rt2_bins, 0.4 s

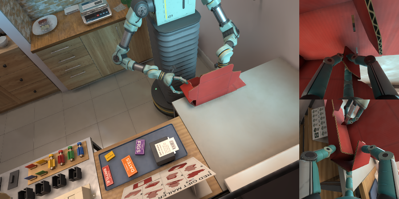R 434 -100 847, 65 70 -30, 75 -52 41, 74, tips 0 -46 146, 38 22 146, -39 22 146. L 526 121 819, 31 -11 -94, -32 92 -22, 0, tips 0 4 143, 4 -8 146, -6 -7 146. Base. Camera 1108 -426 1802, -57 6 -82, 32 93 -16

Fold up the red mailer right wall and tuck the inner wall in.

0 130 129 127 125 128 118 124 128 131 128 123 125 128 133 125 128 128 128 128 128 128 128 196 128 129 128 128 128 128 128 128 128 128 128 128
